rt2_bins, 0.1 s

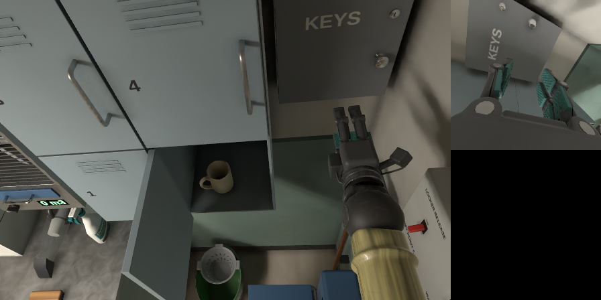R 880 131 443, 72 66 -20, -9 -19 -98, 56. Camera 458 -79 981, 31 53 -79, 72 -67 -16

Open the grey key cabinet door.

0 142 127 122 139 124 124 128
